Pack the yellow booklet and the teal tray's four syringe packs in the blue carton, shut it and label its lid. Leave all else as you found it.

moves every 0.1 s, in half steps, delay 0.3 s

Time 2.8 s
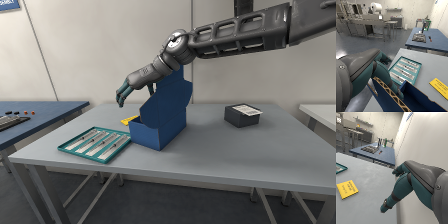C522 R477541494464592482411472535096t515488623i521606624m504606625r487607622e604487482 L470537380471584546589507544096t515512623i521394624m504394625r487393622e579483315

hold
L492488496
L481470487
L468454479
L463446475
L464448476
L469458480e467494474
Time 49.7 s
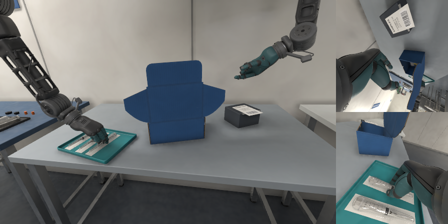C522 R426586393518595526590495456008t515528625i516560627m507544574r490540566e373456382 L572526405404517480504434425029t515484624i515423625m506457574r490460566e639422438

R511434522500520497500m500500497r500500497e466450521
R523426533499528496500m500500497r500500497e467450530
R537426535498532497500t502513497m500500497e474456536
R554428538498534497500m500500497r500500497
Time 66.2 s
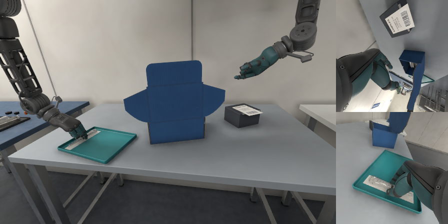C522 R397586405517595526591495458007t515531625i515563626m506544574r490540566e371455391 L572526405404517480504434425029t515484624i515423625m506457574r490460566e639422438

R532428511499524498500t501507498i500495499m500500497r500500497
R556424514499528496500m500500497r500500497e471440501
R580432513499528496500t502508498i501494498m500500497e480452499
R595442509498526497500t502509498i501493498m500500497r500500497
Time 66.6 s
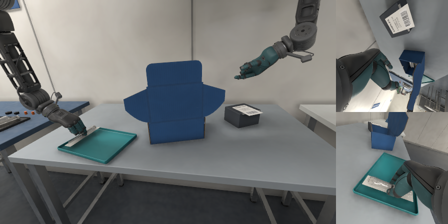C522 R399578406519595525588495453006t515531625i516562626m506544572r490540563e365444392 L572526405404517480504434425029t515484624i515423625m506457574r490460566e639422438

R598448512498524497500t502507498i501495498m500500497r500501498
R600454510498524497500
R603460508499522498500
R605464507499520498500t501506498
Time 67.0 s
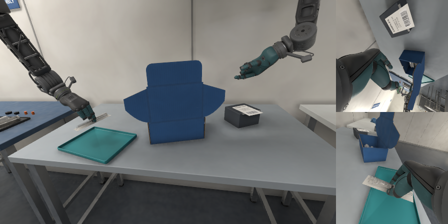C522 R417563408525595519577493436007t515531625i515562626m507544568r490540560e361437393 L572526405404517480504434425029t515484624i515423625m506457574r490460566e639422438

R606466504498520497500
R606470504498522497500
R608472505499522498500
R608476505499520498500e531550554
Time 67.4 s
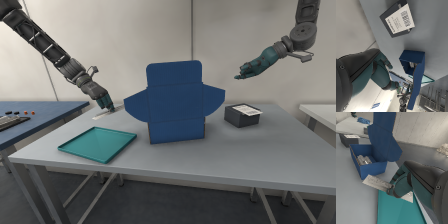C522 R440555409529595514565491424007t516531624i516562625m507544567r490541559e362439400 L572526405404517480504434425029t515484624i515423625m506457574r490460566e639422438

R609480502497520500500
R610486501497522500500
R610490501496524498500
R610496496496528498500
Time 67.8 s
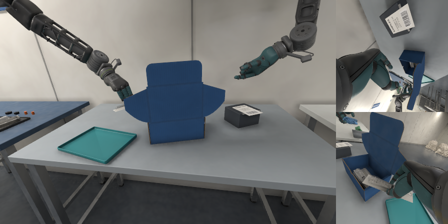C522 R463549410532594508552490415007t515531624i516562625m507544567r490541559e369450412 L572526405404517480504434425029t515484624i515423625m506457574r490460566e639422438

R607504493499530498500
R598520490499532498500
R580534485497534500500
R552538483497530500500
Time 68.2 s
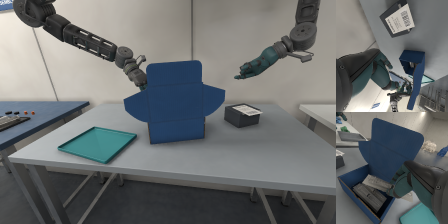C522 R487547409534594500534488407007t515531624i516562625m507544567r490541559e385463428 L572526405404517480504434425029t515484624i515423625m506457574r490460566e639422438

R527534483497524500500
R508522490i500495499
R502508499500504500500
hold
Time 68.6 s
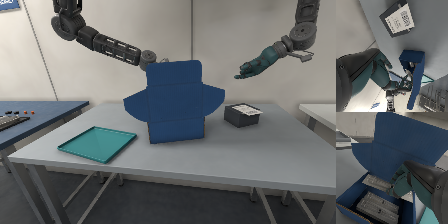C522 R502554406533594490512486402007t515531624i516562625m507544567r490541559e403472436 L572526405404517480504434425029t515484624i515423625m506457574r490460566e639422438

hold
R500524500
R500552500
R502570499e528526478
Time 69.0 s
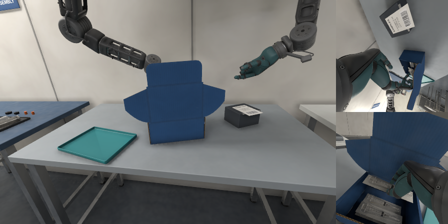C522 R503556405533594489508486401007t515531624i515563625m507544567r490541559e405473437 L572526405404517480504434425029t515484624i515423625m506457574r490460566e639422438

R500576500e533528474
R499566498
R500552500t501508498i501493498
R501536502i501494499m500500499r500501499
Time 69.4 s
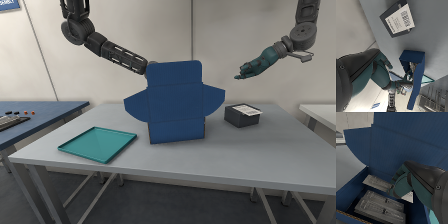C522 R503568405533594489508485401007t515531624i515563625m507544567r490541559e410478433 L572526405404517480504434425029t515484624i515423625m506457574r490460566e639422438

R500524500t501507499i500495499
R500512500m499500500
Rm500500501r500500501
hold
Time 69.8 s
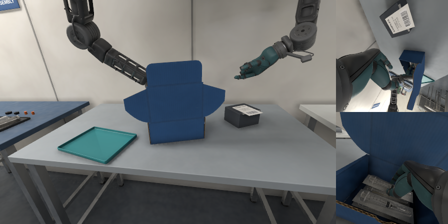C522 R503578405533594489508485401007t515531624i515563625m507544566r490542559e415480430 L572526405404517480504434425029t515484624i515423625m506457574r490460566e639422438

hold
R500498500t501503499i501497499 L475500493498498504500
R500496500t500499500i500499500r500500499 L451500486495498506500
R498490501t500498500i500502500 L437500483493498507500
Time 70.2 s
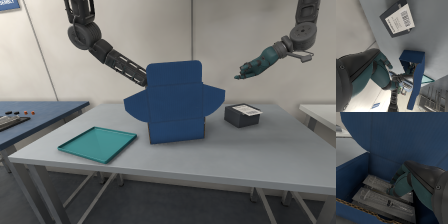C522 R503579405533594489508485401006t515532625i515563626m507544567r490542559e415481430 L572526405404517480504434425029t515484624i515423625m506457574r490460566e639422438

R498478504t500496500i500505500 L437500483493498507500
R498458514t500490500i500510500m500500502r500499502 L437500483494496509500
R499440523t500492500i500507500m500499503r500499504 L436500482494496509500
R509428540504500502500m500498504r500499505e475474530 L436500482493498507500
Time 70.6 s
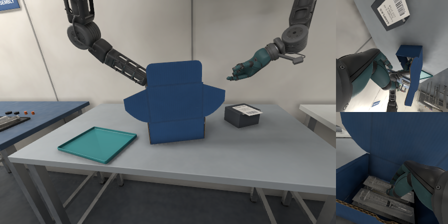C522 R503577406533594489508486401010t515529625i515564626m507544567r490542558e414480431 L560526402403511478508431428029t515484624i515423625m506457574r490460566e638427436

R523424554508498504500m499500505r500499505 L437500483493498507500
R537444570512498506500 L442500484493496507500
R541472576515500507500t500500499m500500502 L452500487495496506500
R538494568513500505500m500500502r500500501 L473500492498498504500
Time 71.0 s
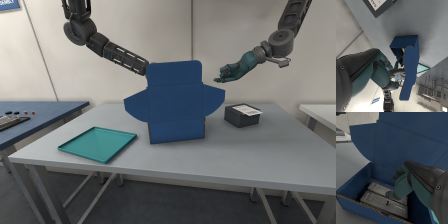C522 R505562414531595492509489401020t515522625i515571626m507543571r490541563e409474438 L546526398403504475514428432029t515484624i515423625m506457574r490460566e636435433

R530506553511498505500
R517506527
R506502508503500500500
hold
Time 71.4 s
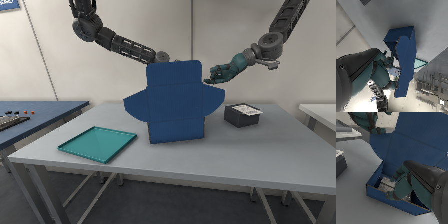C522 R512559428527596501510499400020t515522624i515572626m506543574r490540566e416472446 L539526396404500474518427434029t515484624i515423625m506457574r490460566e635439432

hold
R496522498t500504501i500494500 L481500491
R495542496 L462502485
R497546495i500494500 L457502484
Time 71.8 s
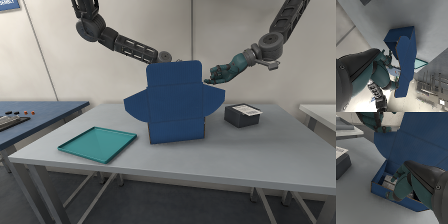C522 R513559430526596503510500400020t515522624i515572626m506543574r490540566e417471446 L540526396404500474518427434029t515484624i515423625m506457574r490460566e635439432

R500538500500498500500t500505500i500494500 L462500488
R503522500t500506500i500494500 L466500490
Rt500506500i500494500 L466500490497500500500
Rt499505500i500493500 L473498492493500497500
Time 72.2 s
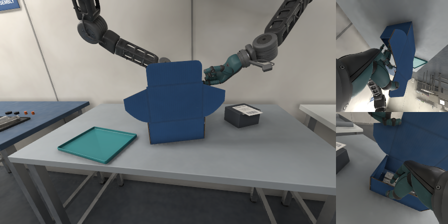C522 R513568429526596502510500401013t515526625i516565626m506543574r490540566e420474443 L531526393404500474518427434029t515484624i515423625m506457574r490460566e633444430

R498500501t500506500i501494500 L480498497488500496500
R500500500t500506500i501493500 L489496498477500494500
Rt500506499i501493499 L496494501467500491500
Rt500506499 L500494503464500491500
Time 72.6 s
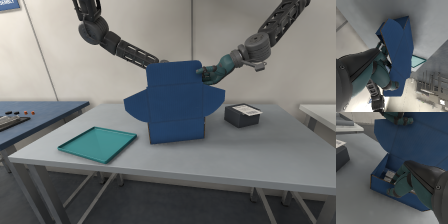C522 R513569429526596503511500401002t515533625i516557626m506543574r490540566e421475443 L525526391404500474517423438029t515484624i515423625m506457574r490460566e632447428

Rt500505499i500498499 L501496504464498491500e507484507
Rt500503499i500496499 L498496504464498491500
Rt501507497i502490496m500500498r500500499 L500496503466500490500
Rt501512495i503484494m500500497r500500497 L497496507466500490500
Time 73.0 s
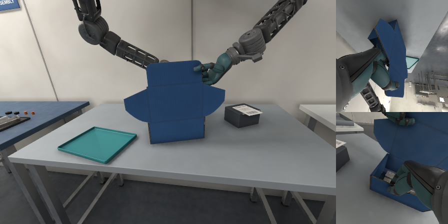C522 R513569429526596503511500401000t515538625i516553626m506543574r490540566e421475443 L525525392404500474511409460029t515484624i515423625m506457574r490460566e633444430

Rt501513495i503484494m500500497 L497498507464500491500
Rt501514495i502486494m500500497r500500497 L499500508464500491500
Rm500500497r500500497 L497498507467498491500
Rm500500497 L497498507467498491500i501500500
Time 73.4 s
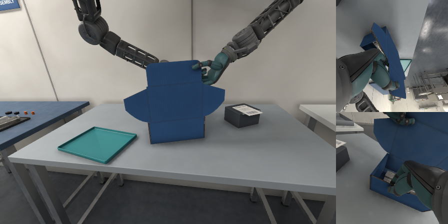C522 R513569429526596503511500401000t515539624i518552626m506543572r490540563e421475443 L524524393403500474504401485029t516484624i514422625m506457574r490460566e634442432

Rm500500497r500500497 L500500507469500490500i502501500
L502504506469500490500t496500500
Rm500500497r500501497 L502504503464498491500i503501500
L503506505461498490500t495501500
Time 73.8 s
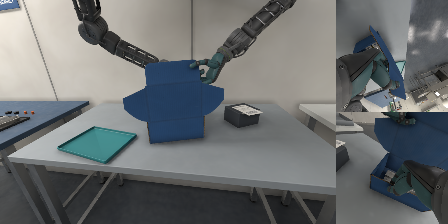C522 R513569429526596503511500401000t515539624i517552625m506543568r490540560e420475443 L523524395403500474498400508029t518483624i514422625m506457574r490460566e632444442

Rm500500497r500501498 L502506506462498488500
L501508504462498488500t495501500
Rm500501498r500501499 L500508507462498488500t495501500
L499506506462498488500t495500500
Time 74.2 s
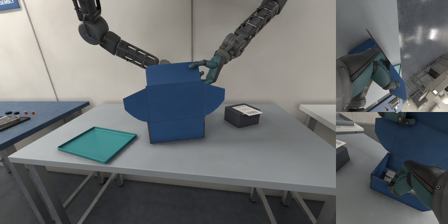C522 R513569429526596503511500401000t515539624i517552625m506543565r490541557e421475443 L523524397403499474492406532029t517484624i515423625m506457574r490460566e626446455

L497508507462500488500t495500500i503499501
L497508507460500489500
L499508506460500489500i502499501
L497510507463500489500t496501499
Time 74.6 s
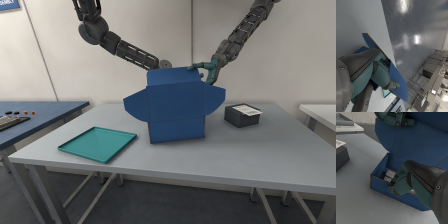C522 R513569429526596503511500401000t515539624i516552625m506544563r490542556e421475443 L523526399403500474485419556028t515483625i515424625m506457574r490460566e619448465

L498512504463500489500
L498512504463500489500i501498500e465520520
L497512507461500490500i500497500e464522518
L497512507463500492500t496502500
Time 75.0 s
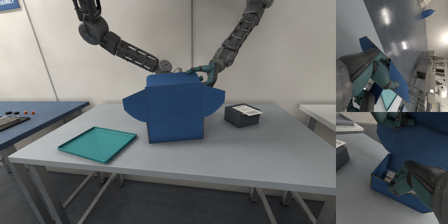C522 R513569429526596503511500401000t515539624i516552625m506544563r490542556e421475443 L522528400404500474479438576027t515483624i516425626m506457574r490460566e612451470

L498514504464500491500i500496500
L498514501463500489500t496503500
L498516501463500489500i500495500
L498514501467502491500
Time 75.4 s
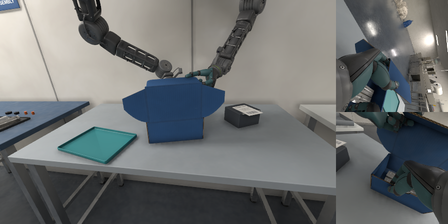C522 R513569429526596503511500401000t515539624i516552625m506544563r490542556e421475443 L522531401404500473475463589027t515483624i516425626m506457574r490460566e605456473

L498512501475502493500
L500508500488500496500i499496499
L499500498506500501500
L500492497523500506500t497503500
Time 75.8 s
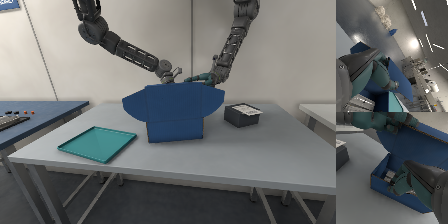C522 R513569429526596503511500401000t515539624i517552625m506544563r490542556e421475443 L522533401404500474474487596028t515483624i516423626m506457574r490460566e600461473

L502488496533500509500i499496500
L502488496536500509500i499497500
L502488496537500511500t498501500
L502488496537500511500t500496500i500502500
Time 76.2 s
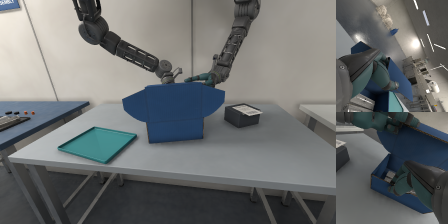C522 R513569429526596503511500401000t515539624i517552625m506544563r490542556e421475443 L522532401404500473474474593031t514485624i515422625m506457574r490460566e603459473

L502486496536500509500t501489499i501509500m500500497r500500498
L502488496536500509500t502483498i502515499r500500497
L504488495536502509500t501500500i500499500m500500501r500500501
L505488494536502509500t500506500m500500502r500500502
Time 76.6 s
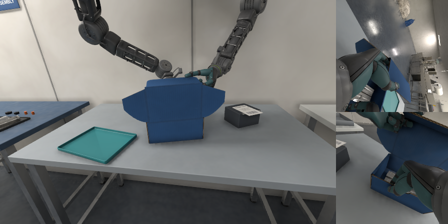C522 R513569429526596503511500401000t515539624i517552625m506544563r490542556e421475443 L522529400404500473477448582028t514484624i515424625m506457574r490460566e609453472

L508490494536500509500t499510501i499491501r500500502
L516492499534500510500t499507500
L535492505531500510500
L551494510527500508500t500501500
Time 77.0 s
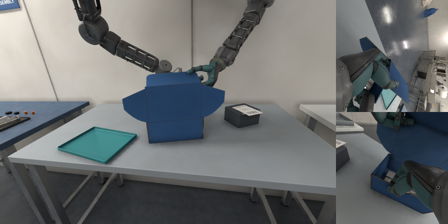C522 R513569429526596503511500401000t515539624i517552625m506544563r490542556e421475443 L523527399404501474482426565028t515483624i515424625m506457574r490460566e616449468

L556496514523500506500t500498500
L544496511515500504500
L522498504507500503500i500501500
hold
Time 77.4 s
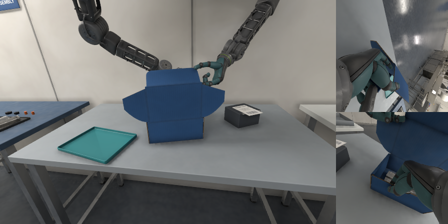C522 R513569429526596503511500401000t515539624i517552625m506544563r490542556e421475443 L533526401404501474487413547032t515486624i515422626m506457574r490460566e627440458

Lt500499500
hold
Rt501507498i501492497 L513498501500502497500t500495500i500506500
R500498500t500501500i500499500 L542492500500506493500
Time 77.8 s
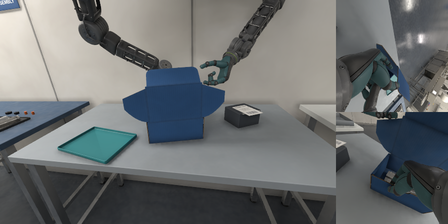C522 R513569429526596503511500401000t515539624i517552625m506544563r490542556e421475443 L536525401404500473488411545030t515484624i515423626m506457574r490460566e629437456

R500484500t500498500i500502500 L569484498500512486500t500495500
R500460500t500496500i500504500 L587474492501520480500t500499500
R492438499500500497500t500491500i499511499m500500502r500499502e460480509 L590466488500524476500t500494499i500507499m500500499r500500499
R475422493501502487500t500482500i498519499r500499505 L587460485499524474500t500499500i500503500m500499500r500500499
